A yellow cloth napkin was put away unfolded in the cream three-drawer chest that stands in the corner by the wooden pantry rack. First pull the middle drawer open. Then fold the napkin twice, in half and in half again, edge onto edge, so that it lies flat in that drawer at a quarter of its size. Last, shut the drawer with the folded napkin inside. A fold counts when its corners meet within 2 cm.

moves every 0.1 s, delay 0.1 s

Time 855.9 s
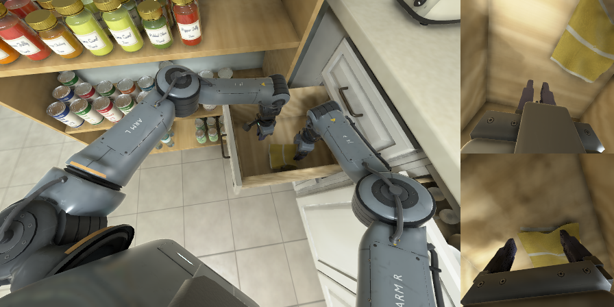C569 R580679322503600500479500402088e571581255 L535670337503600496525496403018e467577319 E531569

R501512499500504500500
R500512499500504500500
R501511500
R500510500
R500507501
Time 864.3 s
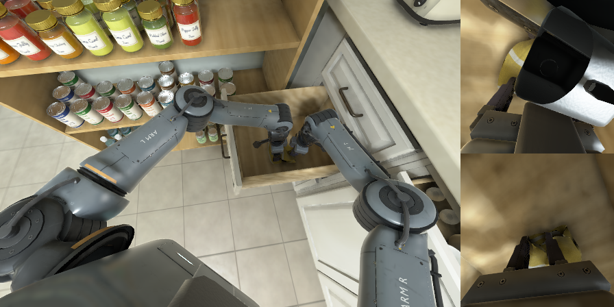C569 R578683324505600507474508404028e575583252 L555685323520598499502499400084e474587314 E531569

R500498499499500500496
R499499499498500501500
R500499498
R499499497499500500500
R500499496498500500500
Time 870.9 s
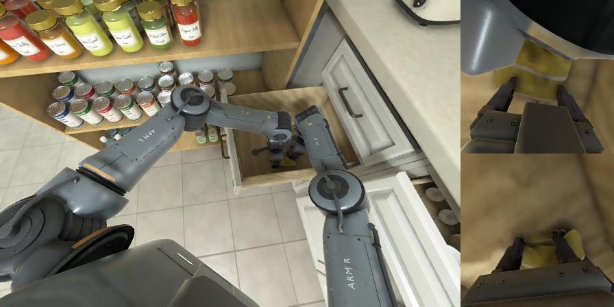C569 R577685321500600491473492404059e557589258 L553685314519598499502499400084e471588315 E531569

L491503497
L492503497
L491503497500501502500
L491503497
L493503497
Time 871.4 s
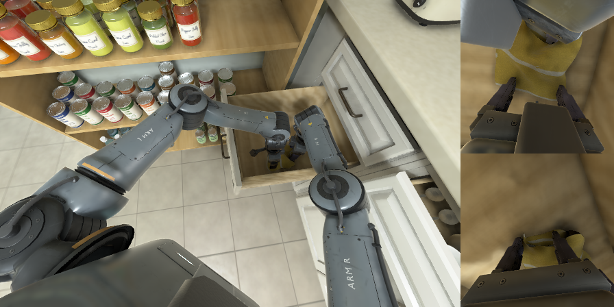C569 R577685321500600491473492404059e557589258 L549685313517599499502499400084e470587316 E531569

L494502498501500501500
L496502499
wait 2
R499502497
R499500497
R500498498500500499500
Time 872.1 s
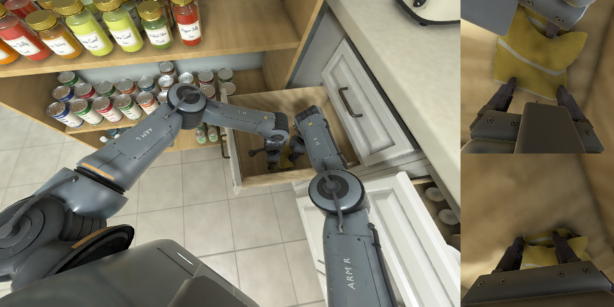C569 R577685321500600491473491404059e557589258 L548685313516599500502499400084e469587316 E531569

R502495500501500499500
R504494503503500498500
R505493506504499498500
R505491505504499498500
R504489504503498498500
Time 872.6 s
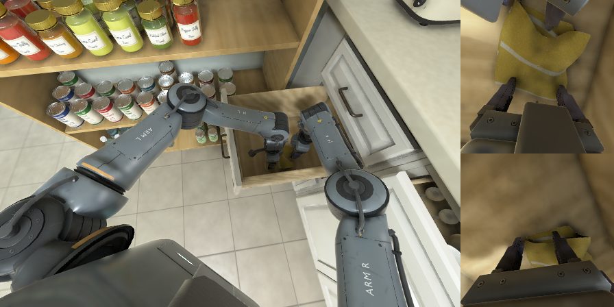C569 R579680323504600497474498403059e565584257 L548685313516599499502499400084e469587316 E531569

R504486504502497499500
R503486503501497500500
R503489502501498500500
R502493500
R500496500500499500500
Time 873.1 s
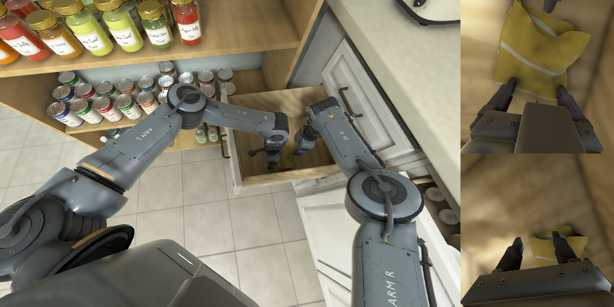C569 R581674324505600499478500402059e569579256 L548685313516599499502499400084e469587316 E531569

R499499500
hold
hold
L499500500
L498497500
L499493500
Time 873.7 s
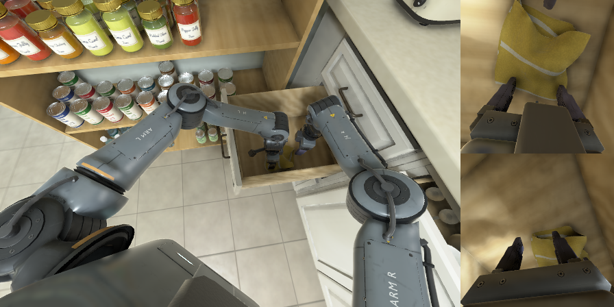C569 R581674324505600499479500402059e569579256 L548685313516599500502499400085e469587317 E531569

L500490500500500501500
L500488500
L500487500
L499487501
L499488501500500501500e502490501
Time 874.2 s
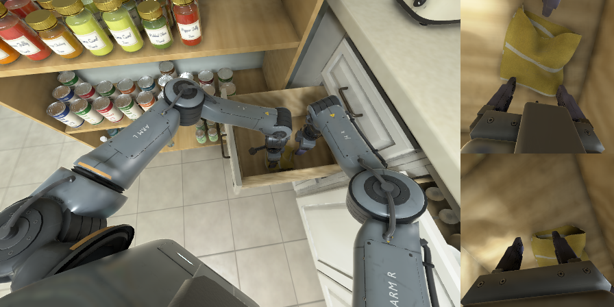C569 R581674324505600499479500402059e569579256 L547677313515599500502499400085e468584318 E531569

L499488503500499501500e503490501
L497488506500498501500e498491503
L492490513500496502500
L488490520499494504500
L486490525499492504500
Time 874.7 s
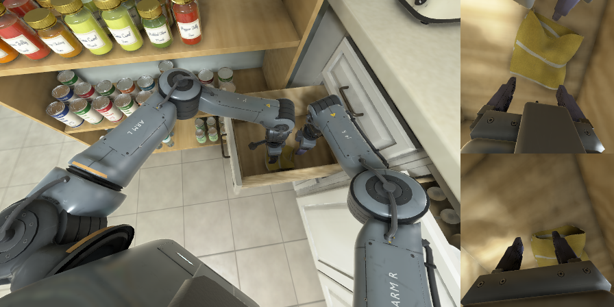C569 R581674324505600499479500402059e569578256 L543671320510599500510499401085e467578319 E531569

L485491526499491504500
L485491525500492504500e496489502
L486491523500493504500e499485501
L489494519500494503500e501487501
L493496512500496502500e501495501
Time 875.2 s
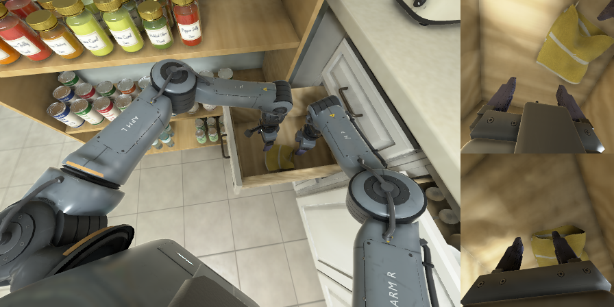C569 R581674324505600499479500402059e569579256 L536667332504600500523500403085e466573320 E531569

L497498505e500498500
L499500501500499500500
hold
hold
R500500500500500500460 L505501496500502498460
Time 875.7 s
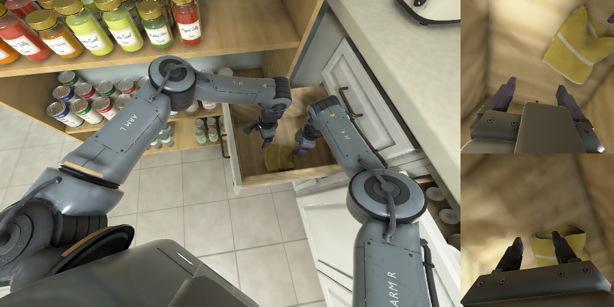C569 R581674324505600499479500402059e569579256 L536667333503600500525500403085e466572320 E531569

R501501500500499500460 L511503491500504497460
R502501499500498500460 L517505486501505495460
R502501499 L521505483502506493500
R502501500499498499460 L522506481502507492460
R502502500499498499467 L522506481502508492460
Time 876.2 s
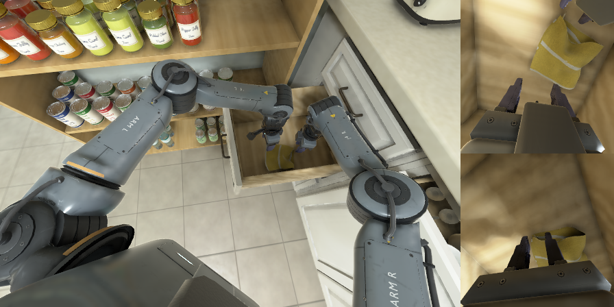C569 R582675324506600498481500402019e568579256 L545669325514599502515500401046e466575320 E531569

R501501500500498500500 L522506481501508492460
R502501499500498500500 L523506481501507492460
R503501500500498500500 L522506482502507493500
L518507485502506494500
R500500500500499500500 L513511490501504495500e505506497
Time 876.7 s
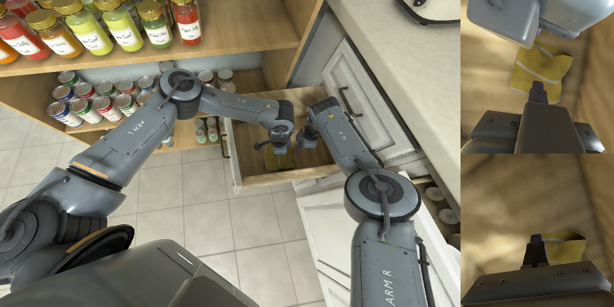C569 R583676324506600498485499401000e568580256 L557673315528596502500502400000e468580318 E531569

R500500500 L510514494501503496500
L508515495
R500502500 L506514496500501498500
R500504500 L503513498
R500506501 L501512500
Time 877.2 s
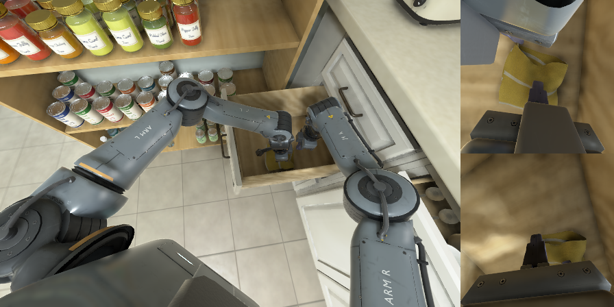C569 R583676324506600498485499401000e567580256 L561680313532595502498502400000e471584316 E531569

R500507501 L500511499
R500508501 L500509499
R500508502501500500500 L500506500
R499507503 L499504500
R501507504501500499500
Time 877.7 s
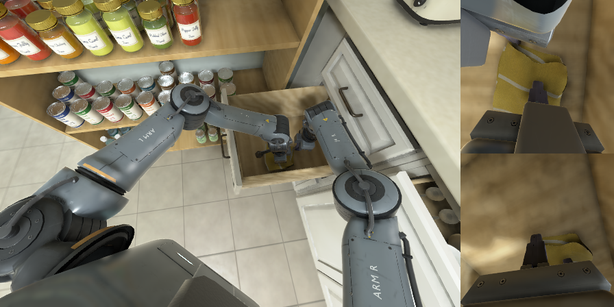C569 R583680325506600499485500401000e564584257 L561684313532595502498502400000e471587315 E531569

R500508504502500499500
R499508504
R501507504501500500500
R498507504501500501500
R498506504502500501500
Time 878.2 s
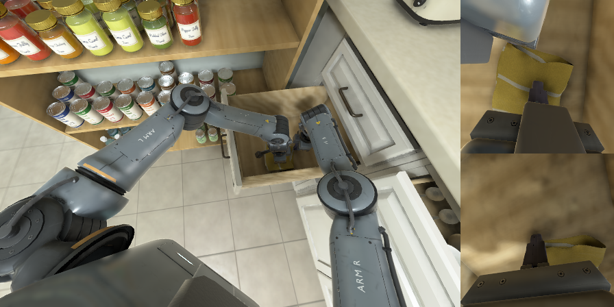C569 R582685327506600502485503401000e559589258 L561685313532595502498502400000e471587315 E531569

R499504504 L500501500
R499503504501500500500
R497502505502500501500
R497502505
R498502504502500501500
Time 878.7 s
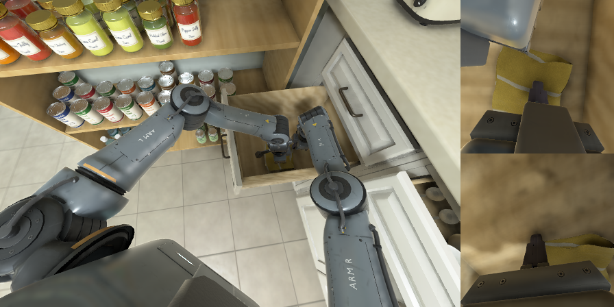C569 R582686330505600505485505401000e557591258 L561685313532595502498502400000e471587315 E531569

R497501503
hold
R499502501
hold
hold
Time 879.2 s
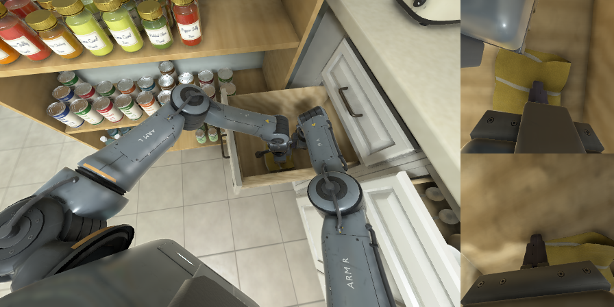C569 R581686331504600506485506401000e556591258 L561685313532595502498502400000e471587315 E531569

R500499500
R500496500
R501492500
R501489500500500499540
R500488500500500499540
